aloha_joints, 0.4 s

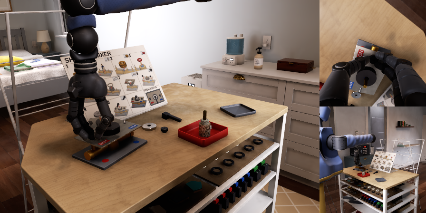R joints 90 2 -97 74 -83 2 150, 788 179 93, 3 1 -100, 98 22 3, 12, tips 0 -19 177, 15 16 178, -15 16 178. Torso joints 743. Camera 233 694 420, 50 -80 -33, -85 -52 -4
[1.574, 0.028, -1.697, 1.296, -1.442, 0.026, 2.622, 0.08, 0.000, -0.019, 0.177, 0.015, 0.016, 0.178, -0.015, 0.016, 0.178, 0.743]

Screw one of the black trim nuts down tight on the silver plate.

[1.592, 0.030, -1.726, 1.303, -1.414, 0.053, 2.428, 0.13, 0.000, -0.023, 0.177, 0.015, 0.021, 0.178, -0.015, 0.020, 0.178, 0.753]
